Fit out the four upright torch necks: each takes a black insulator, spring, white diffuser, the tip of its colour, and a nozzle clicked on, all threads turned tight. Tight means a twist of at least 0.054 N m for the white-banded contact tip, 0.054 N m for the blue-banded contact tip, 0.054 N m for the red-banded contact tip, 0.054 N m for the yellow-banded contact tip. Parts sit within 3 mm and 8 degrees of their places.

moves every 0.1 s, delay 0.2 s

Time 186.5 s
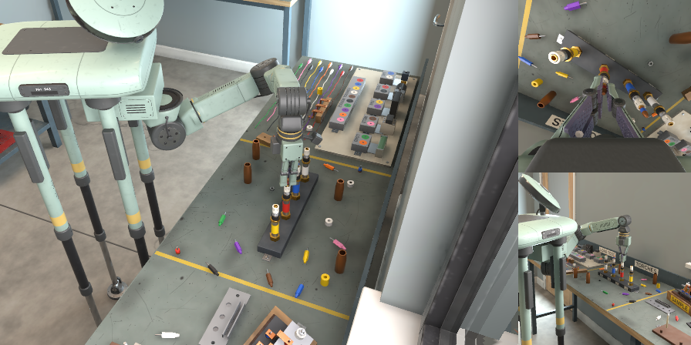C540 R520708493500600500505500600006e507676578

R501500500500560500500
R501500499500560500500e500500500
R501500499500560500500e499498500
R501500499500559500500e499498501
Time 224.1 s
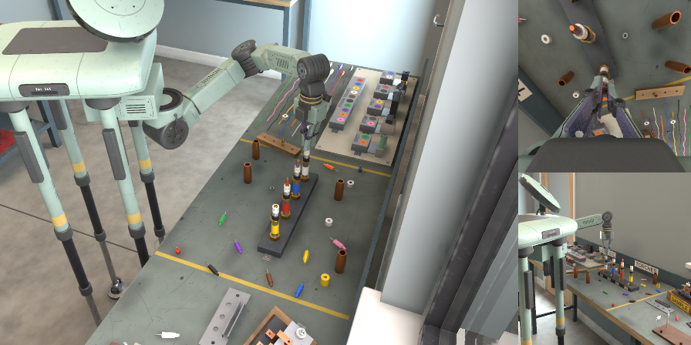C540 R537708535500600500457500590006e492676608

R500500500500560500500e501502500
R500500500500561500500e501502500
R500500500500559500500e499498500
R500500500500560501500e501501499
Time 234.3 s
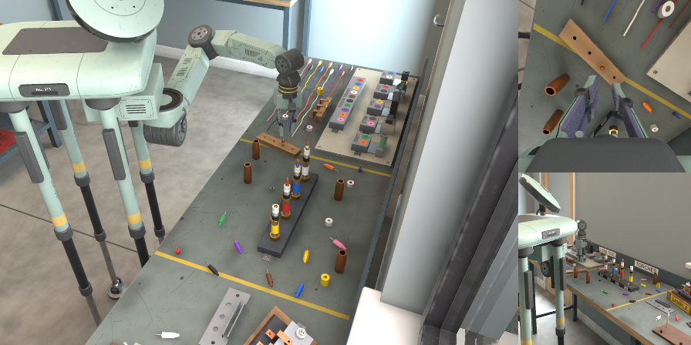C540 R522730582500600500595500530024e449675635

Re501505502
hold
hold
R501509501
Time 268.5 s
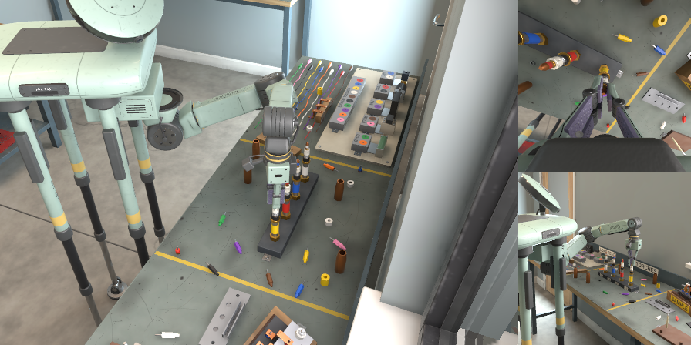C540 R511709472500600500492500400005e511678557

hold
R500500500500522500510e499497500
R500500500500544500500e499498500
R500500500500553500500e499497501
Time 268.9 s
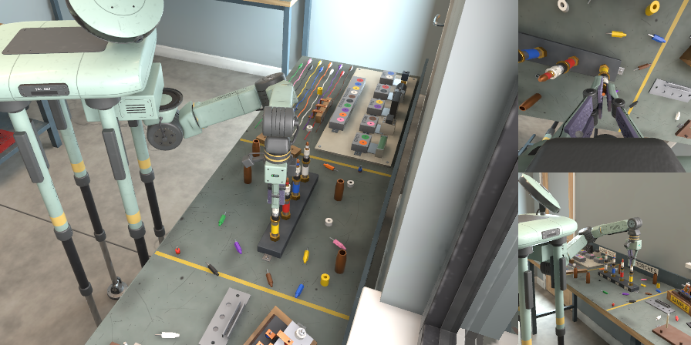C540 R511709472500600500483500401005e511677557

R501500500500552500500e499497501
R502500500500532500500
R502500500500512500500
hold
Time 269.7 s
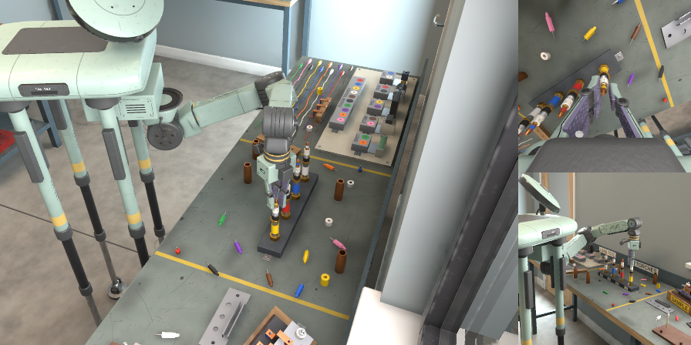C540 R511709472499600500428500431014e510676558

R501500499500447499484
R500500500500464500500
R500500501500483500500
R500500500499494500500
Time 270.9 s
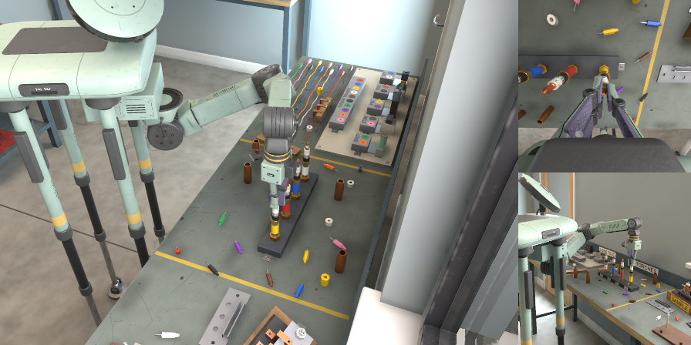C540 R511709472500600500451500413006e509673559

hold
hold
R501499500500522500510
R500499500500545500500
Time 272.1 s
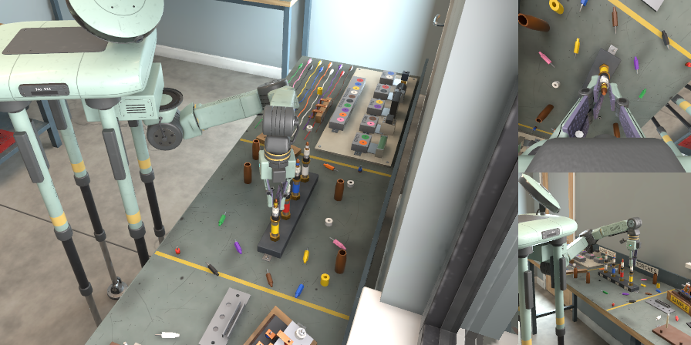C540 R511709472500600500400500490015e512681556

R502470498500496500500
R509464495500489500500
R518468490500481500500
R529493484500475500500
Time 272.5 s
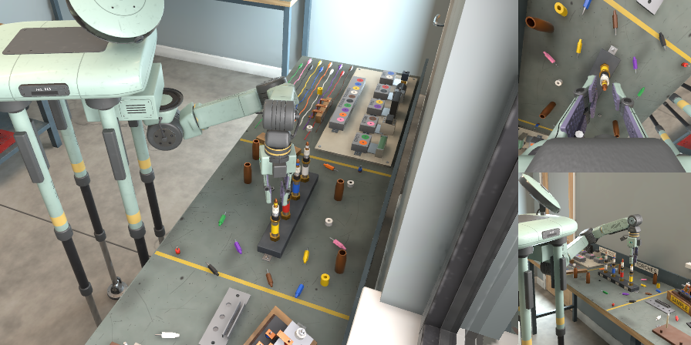C540 R512700471500600500401500486034e510675553

R538518479500471500500
R543532477500470500500
R543534477500470499500
R542534477500470499500
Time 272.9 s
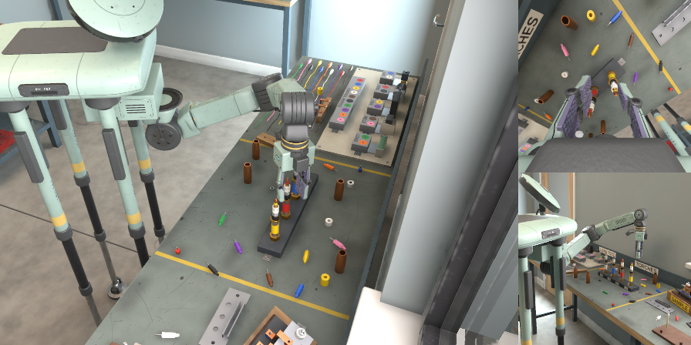C540 R528701463499600500416499446044e509675544

R542535477500470499500
R541534478500471499500
R539533479500473498500
R529531483499481498500
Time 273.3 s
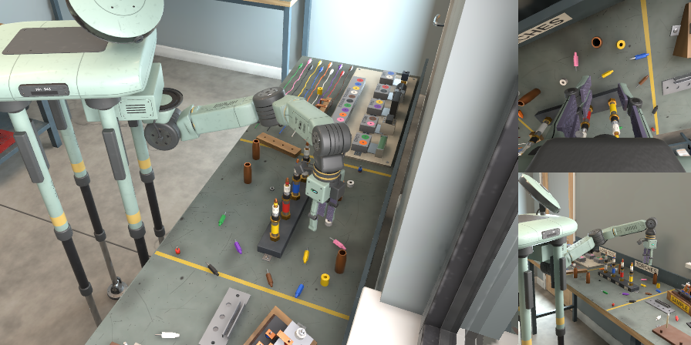C540 R543714455498600501442500418044e509681531

R519526489499488499500
R510516495
hold
R500501500500500499500
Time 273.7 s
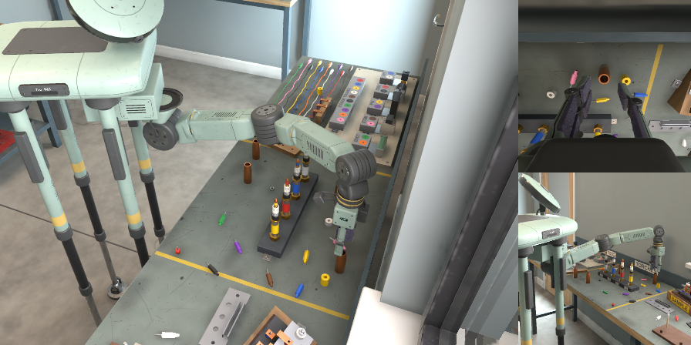C540 R554725449499600500465500406044e508686523

R500500500
R500502500
R500509500
R500517500
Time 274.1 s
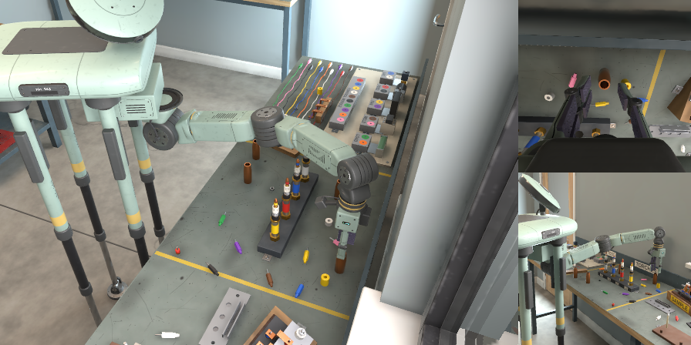C540 R555726449500600500465500406044e508686523

R500524500500500499500
R500527500
R500525501
R500519500500500500471
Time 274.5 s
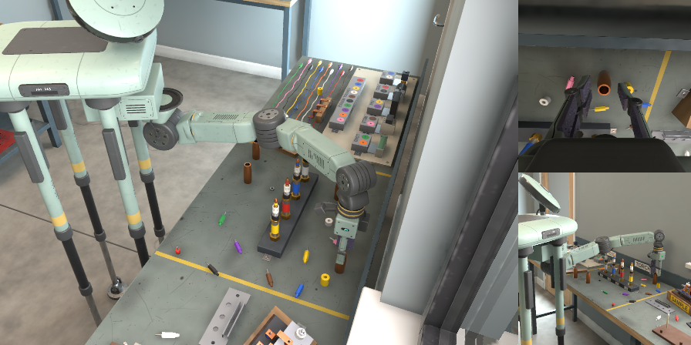C540 R555734449501600500465500406044e510690526

R500511500
hold
R500501500
R500500500
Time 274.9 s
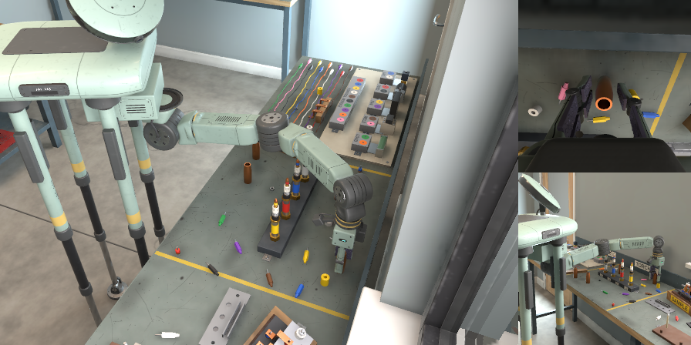C540 R555741449501600500465500406032e511693527

hold
hold
hold
hold
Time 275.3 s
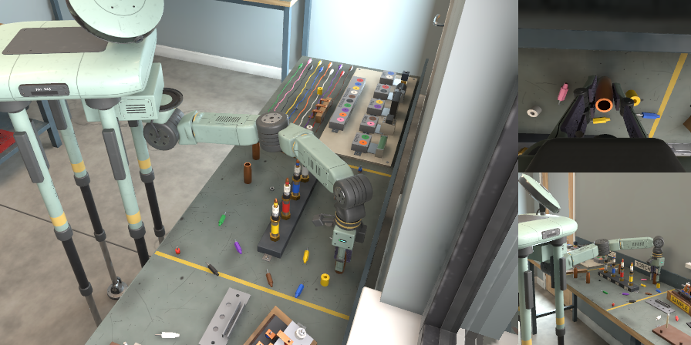C540 R555741449501600500465500406025e511693527

R500487500
R498472501
R491460504
R484455508
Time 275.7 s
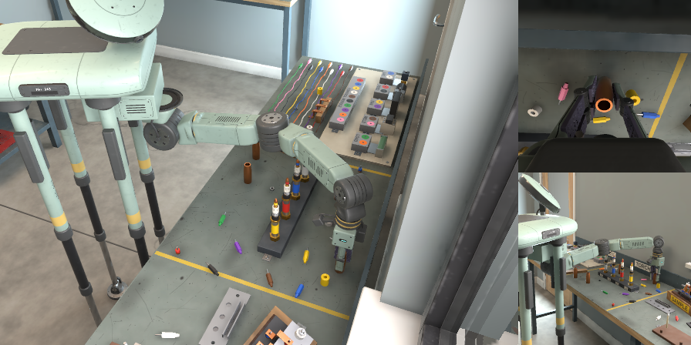C540 R555736449501600500465500406025e510690526

R478455513
R473458516
R469462517
R466464518
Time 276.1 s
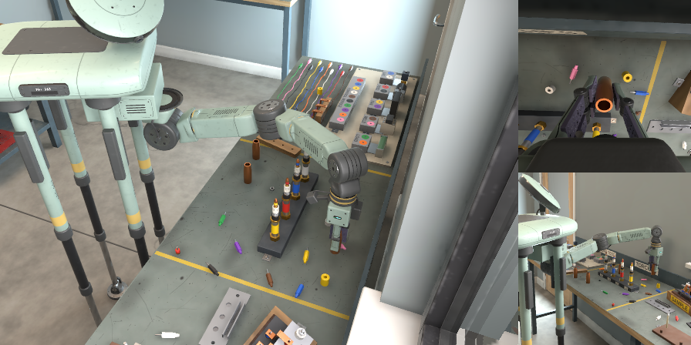C540 R547719453501600500465500406025e510681533

R465466519
R465467519
R464466519
R464468519
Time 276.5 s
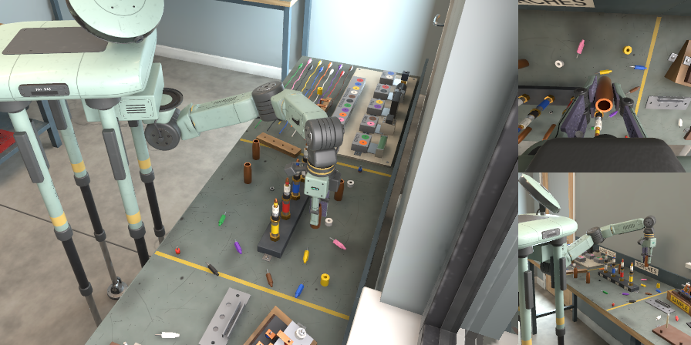C540 R533704461502600500465500406025e508673544

R463472520
R463479520
R473496515
R485511508
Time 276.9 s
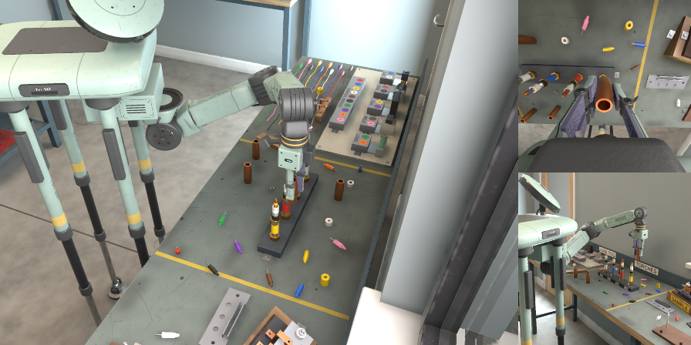C540 R515691470502600500465500406025e506666552

R495512503
R499505501
hold
hold
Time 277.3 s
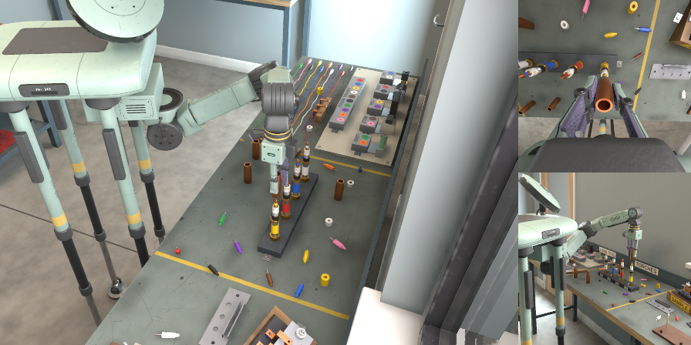C540 R512694472501600500465501406025e507667555

R500508499
R500515499500500501500
R501520500
R501520500
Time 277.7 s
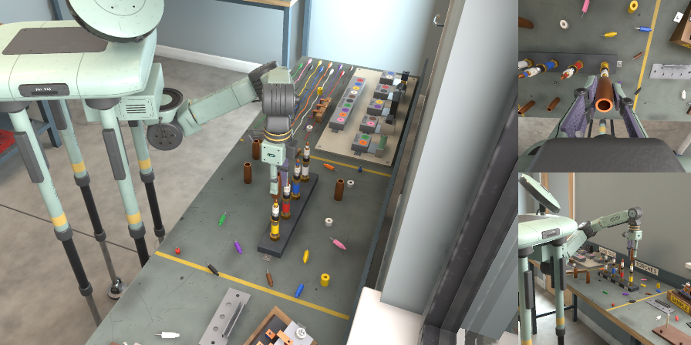C540 R511696472501600500465500406025e507669556

R500517500
R500511500
R500505500
hold
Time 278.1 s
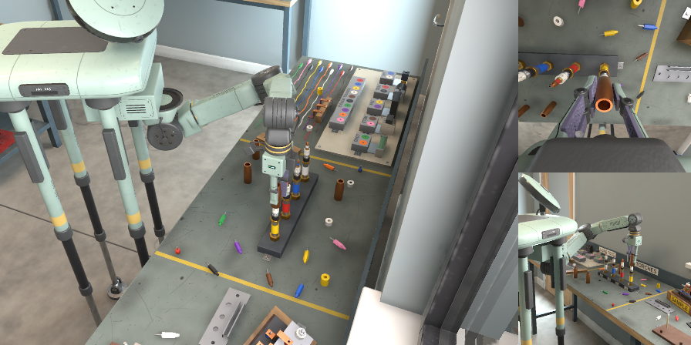C540 R512704472500600500465500406025e509673557

hold
hold
R500506500
R500512500
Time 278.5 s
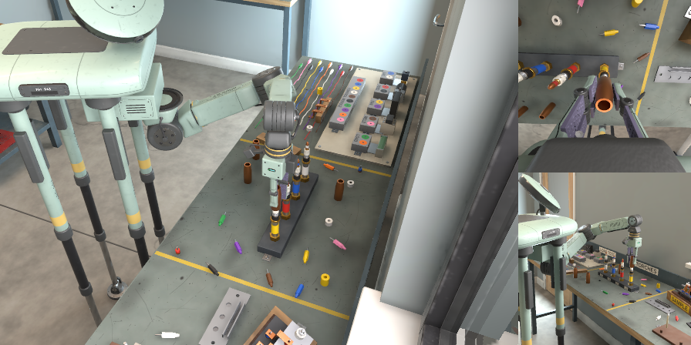C540 R512705472500600500465500406025e509673557

R500517500
R500517500
R500518500
R500519499
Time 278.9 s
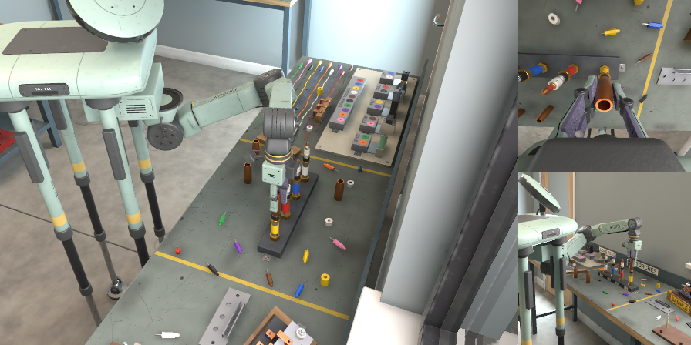C540 R512711472500600500465500406025e510676558

R500519499
R500515499
R500510499
hold
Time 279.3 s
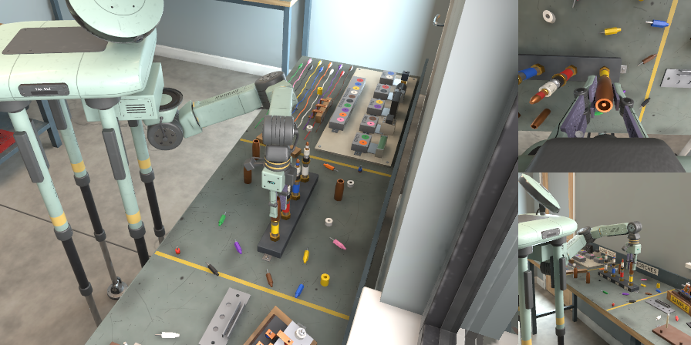C540 R512715472500600500465500406025e511678559

hold
R500504499
R500499499
R500498499
hold
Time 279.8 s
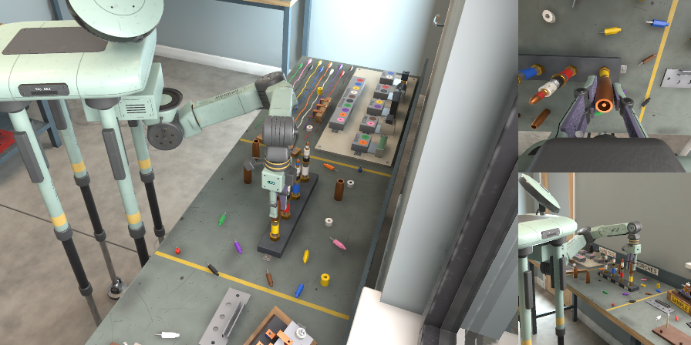C540 R512715472500600500465500406025e511678559

hold
R500498499500500500510
R500498499500500500509
hold
hold
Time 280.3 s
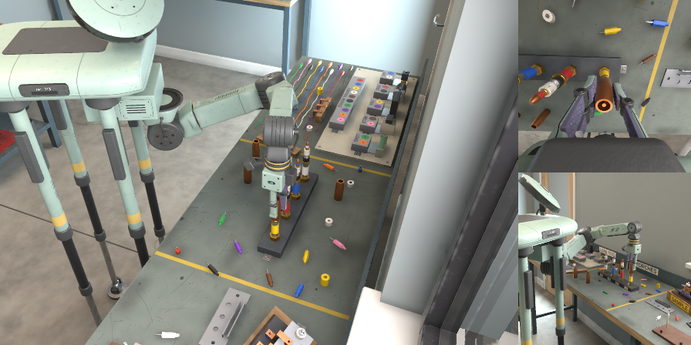C540 R512715472500600500465500406031e511678559

R500493500500500500510
R500480500
R500467500
R500456500
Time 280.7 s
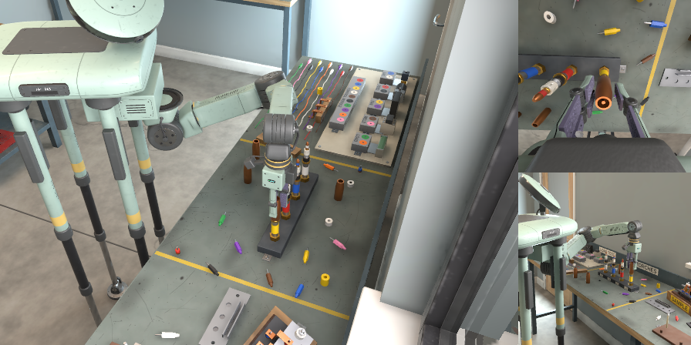C540 R512709472500600500465500406041e510676558

R497459509
R492472525
R490491538
R488507544e497504546
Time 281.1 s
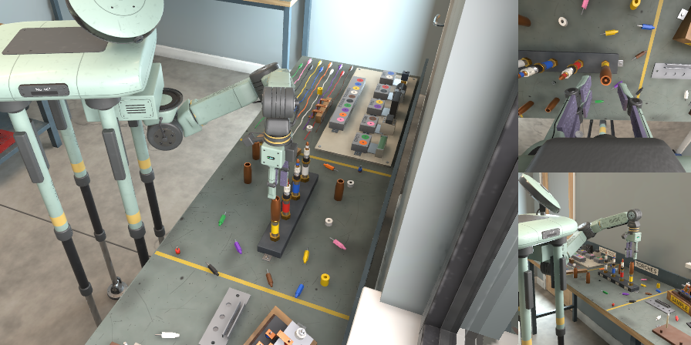C540 R509694478500600500465500406044e507669559

R487518545
R486521546
R486521547
R486521547e482506552
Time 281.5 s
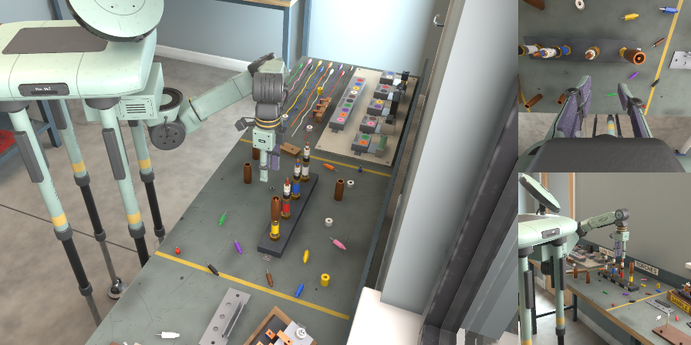C540 R504701497501600500465500406044e505672579

R486522547e478505552
R486520547e477509549
R487521546500500501500e471508550
R486521546e468510548
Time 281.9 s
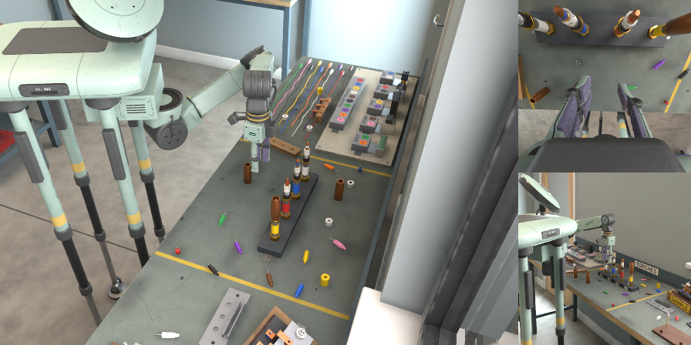C540 R498708515501600500465500406044e497676601

R486521544e464510546
R487524542e461510542
R490525534e469515533
R494524519e481511519
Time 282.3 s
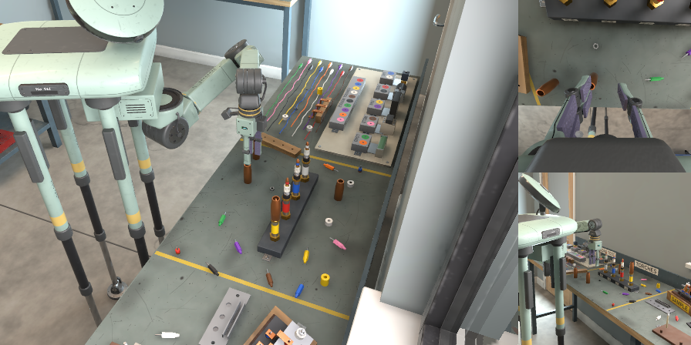C540 R492718534500600499465500406044e481680621

R498519508e489503509
Re495498503
R500502500
hold
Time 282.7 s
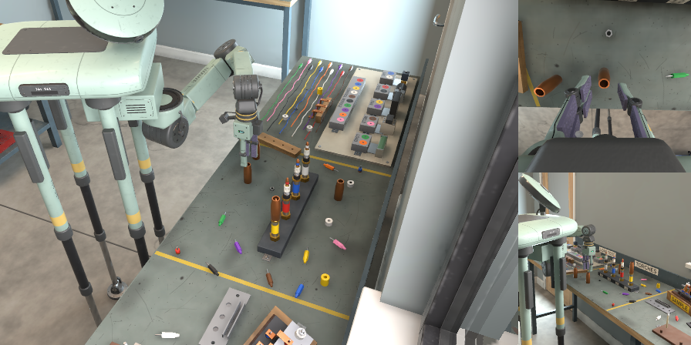C540 R491726539500600500465500406044e475683627

R500500500
R500504500
R500513500
R500522500
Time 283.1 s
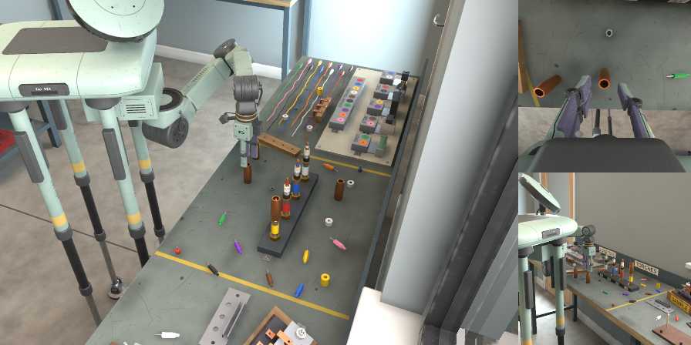C540 R491726539500600500465500406044e475684626

R500527500
R500526500
R500522500
R500515500500500500472
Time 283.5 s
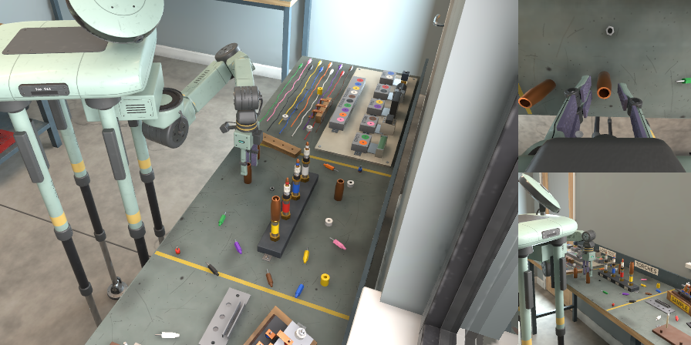C540 R491737539500600500465500406044e476689627

R500507500
R500503500
hold
hold
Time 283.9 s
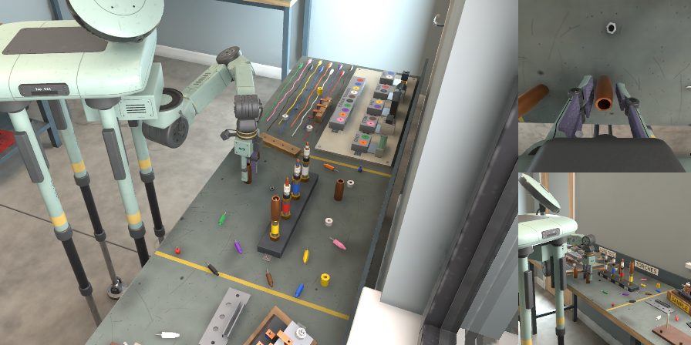C540 R491741539500600500465500406026e476691628

hold
hold
hold
R500486500
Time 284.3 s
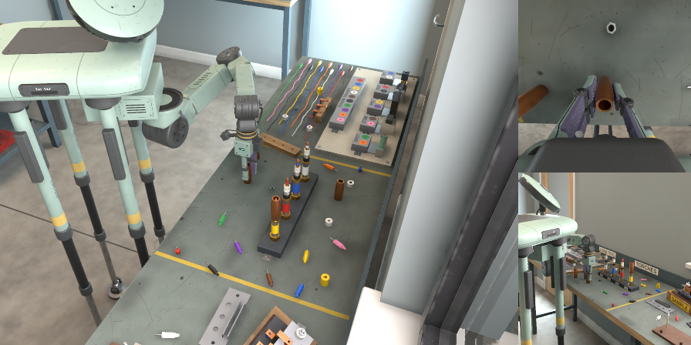C540 R491741539500600500465500406025e476691628

R500472500
R501460499e497478496
R504453497
R509451493
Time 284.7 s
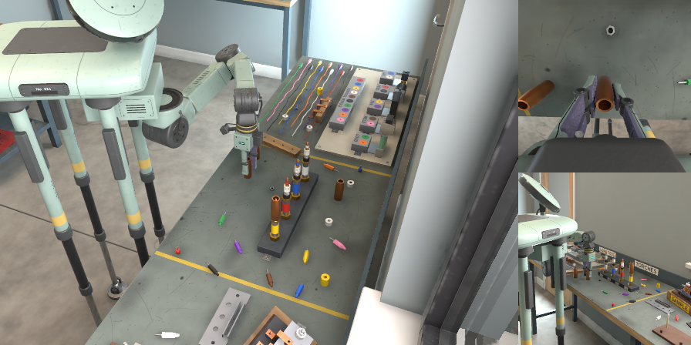C540 R491731539500600500465500406025e476686627

R515454489
R522459485
R527462481e514476476
R531468478
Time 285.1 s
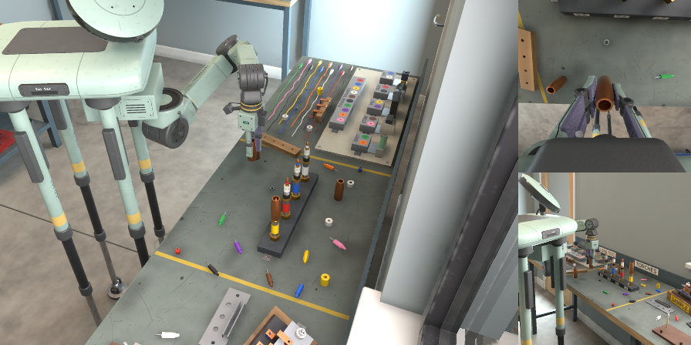C540 R499709534499600500465500406025e480675620

R534471477
R536475475
R537477474
R537481474
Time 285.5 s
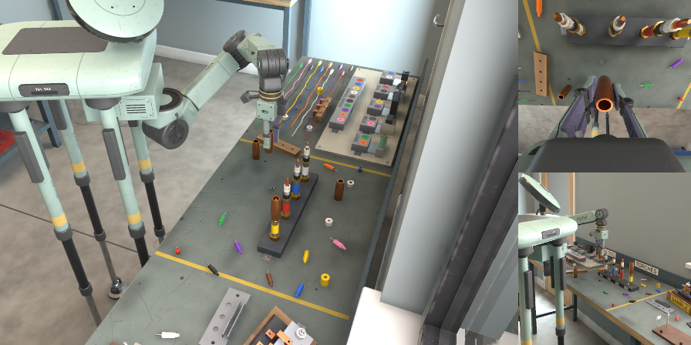C540 R512698525499600500465500406025e488667606

R537485475
R528497481
R518506488
R508508495
